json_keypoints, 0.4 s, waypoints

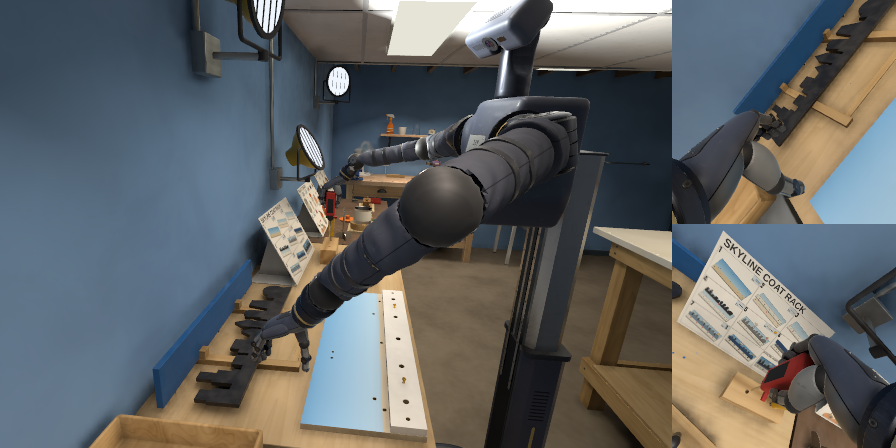R 517 -649 268, 0 0 -100, 100 0 0, 36, tips 16 21 124, 21 72 126, 3 72 125, -13 71 122, -28 67 109. L 522 238 123, 0 0 -100, -94 34 0, 84, tips 15 3 124, 21 -96 125, 4 -96 125, -13 -97 122, -28 -97 106. Base. Camera 375 884 614, 7 -96 -27, -100 -8 4
{"right": {"points": [516.8, -648.6, 388.1, 488.9, -648.6, 268.1, 544.8, -648.5, 268.1], "thumb": [15.8, 20.7, 124.3], "index": [20.9, 71.6, 125.6], "middle": [3.4, 71.6, 125.1], "ring": [-12.7, 71.1, 121.7], "little": [-27.8, 66.8, 108.9]}, "left": {"points": [521.8, 238.2, 243.5, 473.3, 255.8, 123.4, 570.6, 220.5, 123.5], "thumb": [14.7, 2.6, 123.9], "index": [21.0, -96.2, 125.3], "middle": [4.0, -95.6, 125.2], "ring": [-12.8, -96.5, 121.5], "little": [-28.0, -96.9, 106.2]}, "base": [0.0, 0.0, 0.000]}

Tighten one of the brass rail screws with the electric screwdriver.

{"right": {"points": [515.6, -642.4, 390.3, 495.0, -642.8, 270.3, 536.4, -642.2, 270.3], "thumb": [14.8, 54.7, 112.3], "index": [20.2, 51.3, 119.6], "middle": [3.9, 61.9, 122.1], "ring": [-12.3, 66.6, 120.6], "little": [-27.7, 66.7, 108.9]}, "left": {"points": [521.4, 238.8, 243.6, 473.0, 256.3, 123.5, 570.2, 220.9, 123.7], "thumb": [14.8, 3.4, 123.9], "index": [21.0, -96.3, 125.3], "middle": [4.0, -95.5, 125.2], "ring": [-12.8, -96.9, 121.5], "little": [-27.9, -96.1, 106.3]}}
